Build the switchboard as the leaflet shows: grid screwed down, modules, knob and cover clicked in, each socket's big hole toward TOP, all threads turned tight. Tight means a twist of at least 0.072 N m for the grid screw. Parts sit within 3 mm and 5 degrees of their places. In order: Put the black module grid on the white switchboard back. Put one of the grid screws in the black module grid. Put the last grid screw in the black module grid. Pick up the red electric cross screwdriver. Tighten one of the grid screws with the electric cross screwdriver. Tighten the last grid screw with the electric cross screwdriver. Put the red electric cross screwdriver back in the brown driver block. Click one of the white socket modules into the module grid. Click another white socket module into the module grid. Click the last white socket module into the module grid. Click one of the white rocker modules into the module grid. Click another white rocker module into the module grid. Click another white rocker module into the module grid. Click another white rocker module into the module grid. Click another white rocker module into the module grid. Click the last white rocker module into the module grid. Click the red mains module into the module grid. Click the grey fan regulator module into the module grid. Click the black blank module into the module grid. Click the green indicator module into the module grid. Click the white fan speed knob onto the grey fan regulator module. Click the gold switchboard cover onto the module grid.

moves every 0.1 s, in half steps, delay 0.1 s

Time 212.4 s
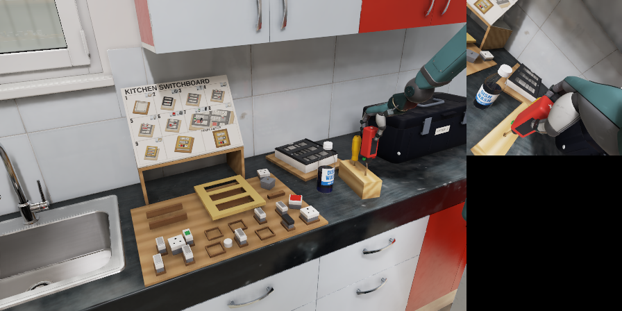C525 R614604504496599516466483592037t514521624i521573625m504573625e651496410

R501524498t503531490i499480495m500490497
R501528498t503532489i499479494m500489496
R500526500
R500522500m500489497
R500518500
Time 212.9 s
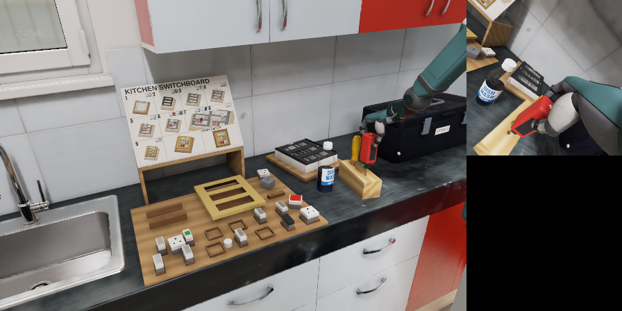C525 R614611503496599516465483592037t514521624i521573625m504573625e649497415

hold
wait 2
R500504500t502525493i500484496m501492497
Rt501509498i500495499m500497499
Rt500499500i500501500m500501500
Rt500497500i500503500m500503500
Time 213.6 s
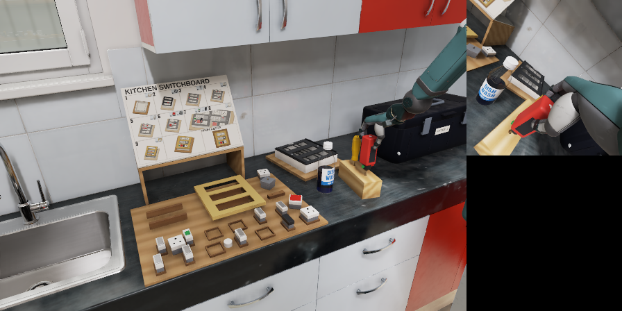C525 R614612503496599516466483592037t514521624i521573625m504574625e648498416

Rt500495500i500505500m500505500
Rt501489500i500511500m500510500
Rt502491500i500507500
Rt501496500i500503500m500503500
R500496500t501500500
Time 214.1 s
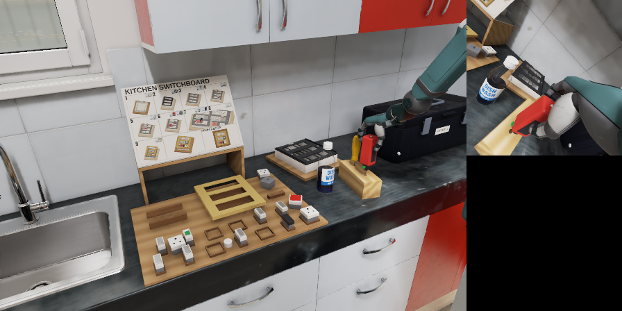C525 R614613503496599516465483592057t514511624i521583625m504583625e648498417

R500478500
R500456500
R501442498
R503436495
R509430479496500499500
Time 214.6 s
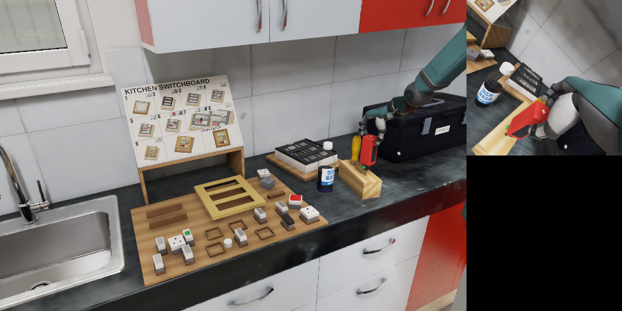C525 R614605503496599516465483592057t515511624i521582625m504583625e650496411

R514426461489502498500
R517424444485502497500
R521430439483502496500
R518446447485502497500
R514462461489502498500
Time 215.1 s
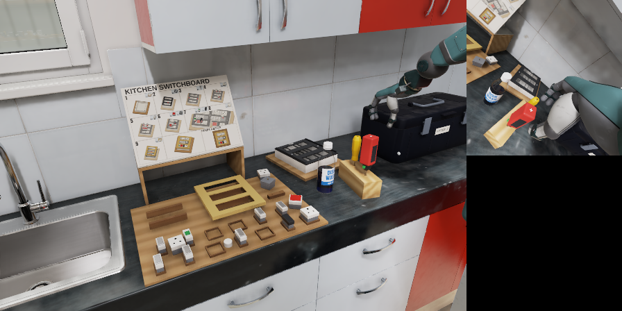C525 R618586493498600508466492594057t515511624i521582625m504582625e658493390

R508480481494500498500
hold
R500500500
hold
hold
